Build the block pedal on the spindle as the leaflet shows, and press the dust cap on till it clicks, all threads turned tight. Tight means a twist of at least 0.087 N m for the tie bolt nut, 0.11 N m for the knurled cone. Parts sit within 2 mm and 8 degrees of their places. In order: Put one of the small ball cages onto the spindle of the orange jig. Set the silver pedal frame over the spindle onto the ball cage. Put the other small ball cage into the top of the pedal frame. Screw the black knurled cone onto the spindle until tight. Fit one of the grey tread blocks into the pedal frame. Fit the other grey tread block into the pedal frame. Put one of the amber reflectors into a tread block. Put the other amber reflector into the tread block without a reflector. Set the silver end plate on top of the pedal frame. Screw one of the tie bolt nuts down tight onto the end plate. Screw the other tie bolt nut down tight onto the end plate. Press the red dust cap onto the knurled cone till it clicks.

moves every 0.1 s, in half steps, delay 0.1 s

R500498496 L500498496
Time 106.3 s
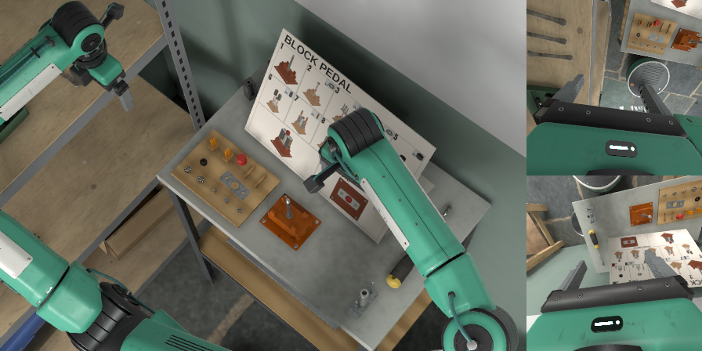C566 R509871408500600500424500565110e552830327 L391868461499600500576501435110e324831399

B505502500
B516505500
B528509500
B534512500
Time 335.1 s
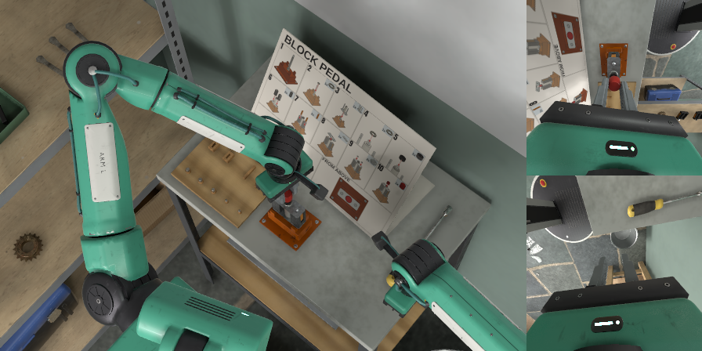C566 R534913366500600500565500576029e587841292 L475921426499600501422500437022e395828448

L498520499
L499514497
L499514497
hold
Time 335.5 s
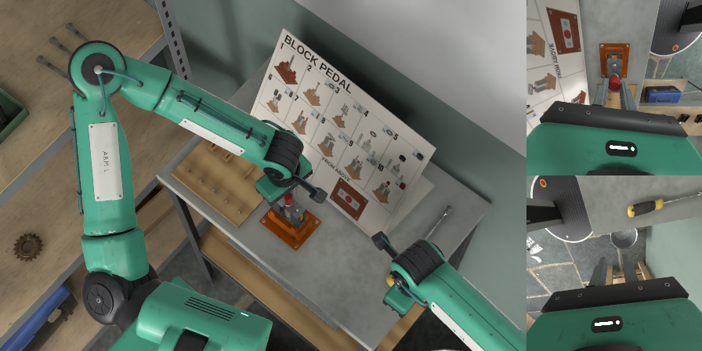C566 R534913366500600500565500576029e587841292 L475926426500600501423501436022e396829449

L498500499
hold
hold
L498504499500502500500
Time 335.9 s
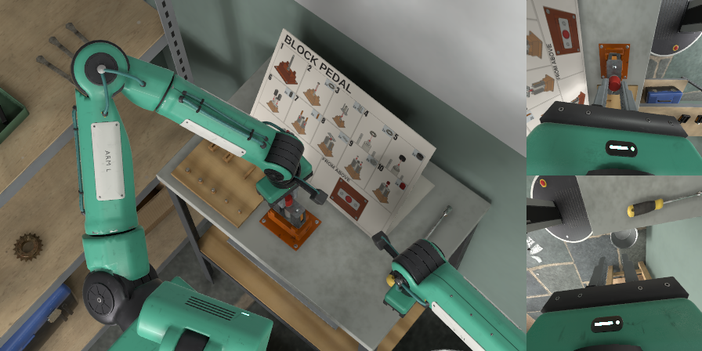C566 R534913366500600500565500576029e587841292 L475927426500600501423501436022e396829449

L498512499500504500500
L498514499
L498516499
L498516499
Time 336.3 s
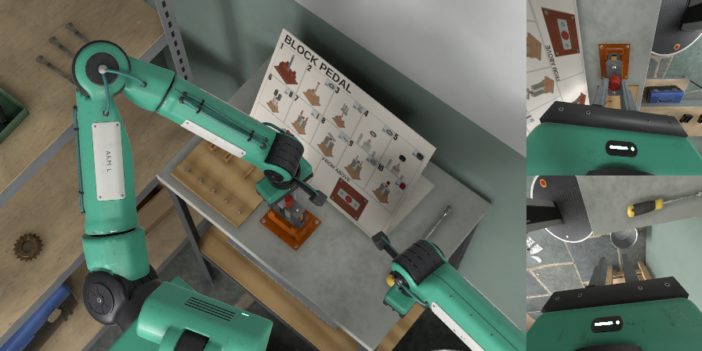C566 R534913366500600500565500576029e587841292 L475928426500600502422501438022e397830450

L497514498
L496516500
L496514500499500502500
hold
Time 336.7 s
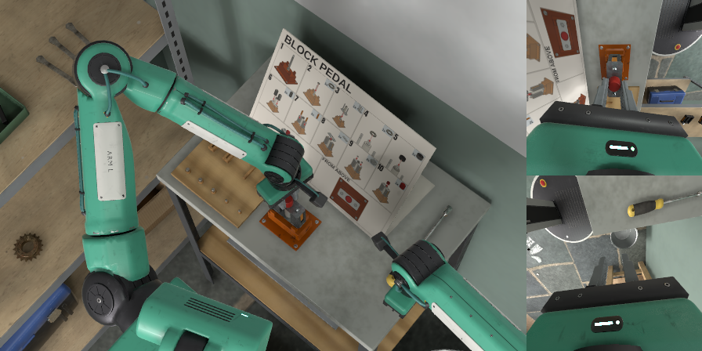C566 R534913366500600500565500576029e587841292 L475929426500600502422501438022e397830450

hold
L496506500
L497500498
L497496498
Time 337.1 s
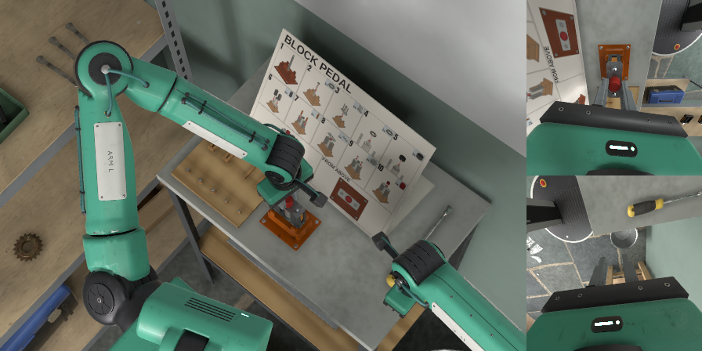C566 R534913366500600500565500576029e587841292 L475929426500600501422501438022e398831450

L497494498
L497492498
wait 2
L497492498500500500511
hold
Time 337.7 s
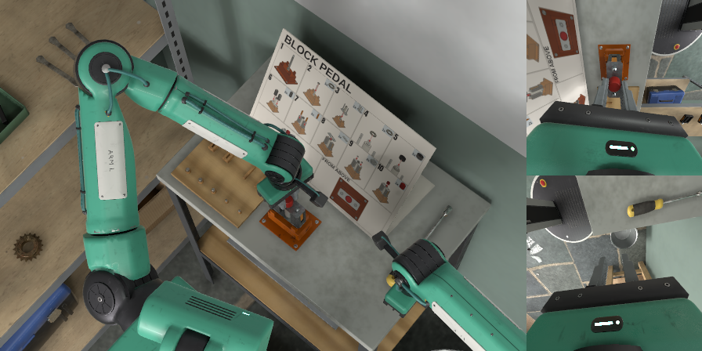C566 R534913366500600500565500576029e587841291 L475929426500600501422501438022e398830450

hold
L498498499
L500492500
L500480500
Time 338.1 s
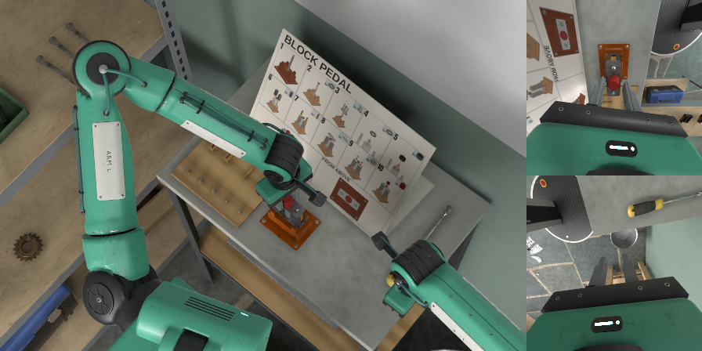C566 R534913366500600500565500576029e587841292 L475929426500600501422501438033e397830450

L494460499
L484438500
L460432504500500500527e435494488
L428444508e404510489
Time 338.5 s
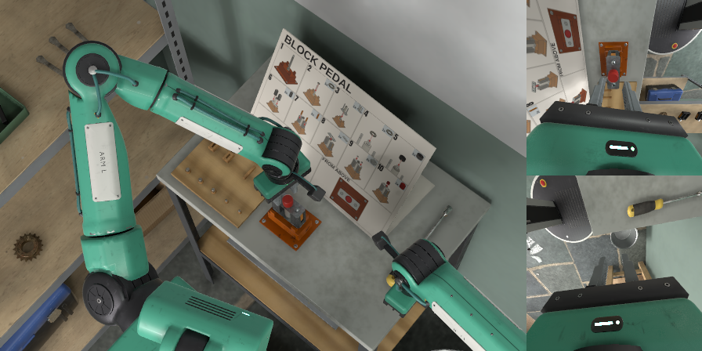C566 R534913366500600500565500576029e587841292 L474920426500600501422501438033e392827448

L404458512e384524483
L398466513e379538480
L399468512e381550477
L407472511e392558477
